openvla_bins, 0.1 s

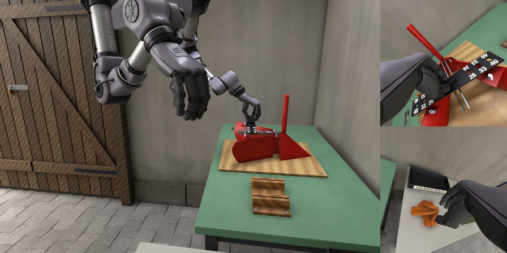R -3 -31 520, 2 96 29, 72 19 -67, 27, tips 15 26 125, 22 68 126, 5 68 125, -13 68 121, -33 69 109. L 300 -32 1253, 4 96 29, -98 -2 21, 6, tips 15 -36 123, 21 -57 126, 5 -57 125, -11 -51 121, -29 -52 109. Base. Camera 516, -3 -96 -29

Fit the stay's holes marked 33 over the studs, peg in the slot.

128 128 128 128 128 128 73 128 128 128 128 128 128 128 128 128 128 128 128 128 128 128 128 128 128 128 128 128 0 128 128 128 128 128 128 128 128 128 128 128 128 128 128 128 128 128 128
